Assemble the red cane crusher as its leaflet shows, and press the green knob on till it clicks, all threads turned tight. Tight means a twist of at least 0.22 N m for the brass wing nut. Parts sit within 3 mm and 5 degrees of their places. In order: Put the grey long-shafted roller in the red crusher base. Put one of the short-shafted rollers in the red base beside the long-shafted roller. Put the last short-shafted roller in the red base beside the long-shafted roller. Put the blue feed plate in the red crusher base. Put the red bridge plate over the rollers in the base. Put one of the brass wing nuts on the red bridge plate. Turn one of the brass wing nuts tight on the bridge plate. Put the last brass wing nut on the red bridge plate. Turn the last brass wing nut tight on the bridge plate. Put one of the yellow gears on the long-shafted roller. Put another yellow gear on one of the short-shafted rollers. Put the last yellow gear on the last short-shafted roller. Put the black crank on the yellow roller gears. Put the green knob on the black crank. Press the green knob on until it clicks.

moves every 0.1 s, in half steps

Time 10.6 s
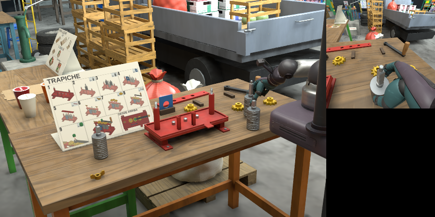C522 R592654651446584502505501600046t511517624i524577626m506579626r490542556l478541551e707606598

R472420460e484460527
R456412443500504500500t509541486r500501500e468456548
R440408430500504500500e448458570
R425412420500506500500e426448591
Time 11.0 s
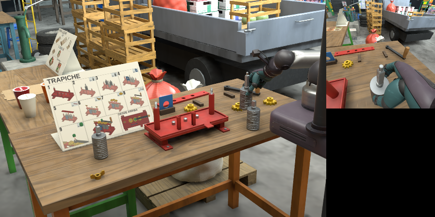C522 R584641642446584504507500600046t512517624i524577626m505579626r490543556l478542551e702600605

R415416418e401440602
R407420421501504501500t510541486e377434608
R399426422501504501500e354434608
R391430427501504501500e327438600
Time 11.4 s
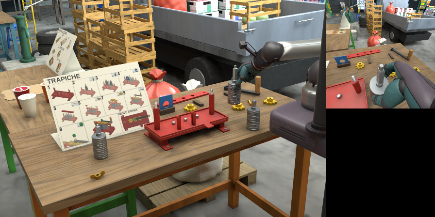C522 R569629630446584505510500599046t515516624i524577626m505578626r490543556l478542551e684591622

R385438436500506500500
R379444444
R373452453500506500500e311446546
R368466461e317464529
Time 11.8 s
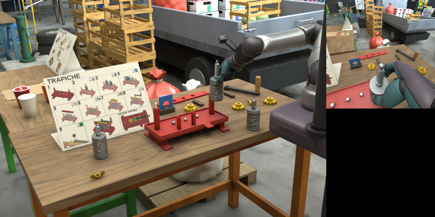C522 R549622621447584507513500599046t515516625i524577626m505578626r490543556l478542551e654581635

R363482471501504501500
R369502482501504501500
R380524488500504503500
R403546494500504503500e390526495
